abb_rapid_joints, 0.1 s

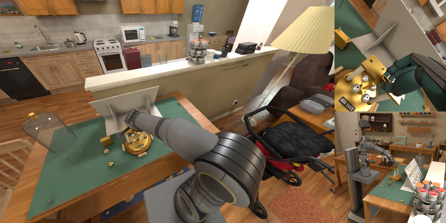R joints -13 -9 13 124 -27 27 38, 437 155 184, 9 -2 -100, 99 14 9, 7, tips 13 30 104, 20 51 105, 6 50 105. Torso joints 532. Base. Camera 16 129 659, 68 -27 -68, -37 -93 0
MoveAbsJ [-13.2,-8.9,12.8,124.3,-26.7,27.1,38.0], vmax, fine, tool0;
g_MoveTo 7.2;
Set_thumb [13.2,30.3,103.9];
Set_index [19.6,50.6,104.9];
Set_middle [5.5,49.7,105.0];
Set_torso [531.6];
Set_base [0.0,0.0,0.0];

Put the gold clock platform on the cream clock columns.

MoveAbsJ [-13.2,-9.2,12.5,125.4,-26.5,25.2,37.2], vmax, fine, tool0;
g_MoveTo 0.0;
Set_thumb [14.4,41.8,99.9];
Set_index [18.8,45.0,103.1];
Set_middle [5.1,43.8,102.3];
